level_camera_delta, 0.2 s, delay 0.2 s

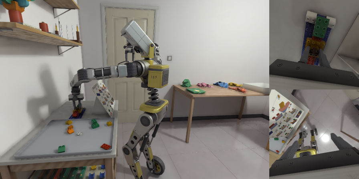R -49 37 1388, 0 100 0, 54 0 84, 110. L -493 440 1053, 0 100 0, 99 0 15, 30. Base. Camera 503, 0 25 97, 100 -1 0

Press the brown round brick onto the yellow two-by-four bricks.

R496500500500500500500 L500503499500500500514 B500500500
